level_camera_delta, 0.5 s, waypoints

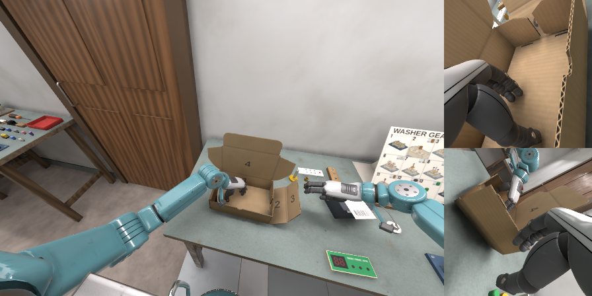R 352 516 309, -22 89 41, -91 -34 25, 50, tips 15 14 125, 21 80 125, 4 80 126. L 58 615 360, 0 100 0, -88 0 -48, 58, tips 15 -10 125, 21 -82 125, 3 -84 125. Base. Head 13 42. Camera 632, 0 67 74, 100 0 0

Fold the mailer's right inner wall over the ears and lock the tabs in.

R436515518501500503501t500500500i500500500m500500500 L498510498499500500483t500492500i500505500m501504500 B500500500
